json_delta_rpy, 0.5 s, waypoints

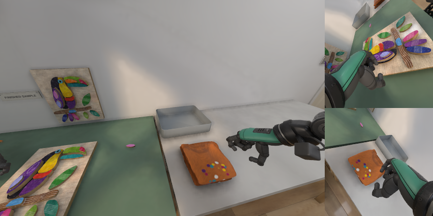R 435 -270 949, 0 0 -100, 77 64 0, 23, tips 17 21 107, 16 73 107, 6 43 74, -10 41 66, -21 39 59. L 370 636 872, 3 2 -100, -50 86 0, 17, tips 17 -25 106, 17 -70 108, 7 -43 74, -10 -40 66, -21 -39 59. Base. Camera 167 3 1288, 88 4 -48, 4 -100 -1

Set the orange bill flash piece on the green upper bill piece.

{"right": {"position": {"x": 0.1, "y": 0.0, "z": -0.1}, "thumb": {"thumb_x": 0.0, "thumb_y": -0.5, "thumb_z": 0.0}, "index": {"index_x": -0.2, "index_y": -0.2, "index_z": -0.1}, "middle": {"middle_x": 0.0, "middle_y": -0.1, "middle_z": -0.5}, "ring": {"ring_x": 0.0, "ring_y": 0.0, "ring_z": -0.4}, "little": {"little_x": 0.0, "little_y": 0.0, "little_z": -0.1}}, "left": {"position": {"x": -18.4, "y": 104.9, "z": 9.2}, "rotation": {"roll": 3.0, "pitch": -4.9, "yaw": 45.7}, "grip": 0.18, "thumb": {"thumb_x": 0.0, "thumb_y": -0.1, "thumb_z": 0.0}, "index": {"index_x": -0.2, "index_y": 0.4, "index_z": -0.2}, "middle": {"middle_x": 0.0, "middle_y": 0.0, "middle_z": 0.1}, "ring": {"ring_x": -0.1, "ring_y": 0.0, "ring_z": 0.1}, "little": {"little_x": 0.3, "little_y": 0.0, "little_z": 0.0}}, "base": {"forward": 0.1, "left": -0.1, "turn_left": 0.0}}
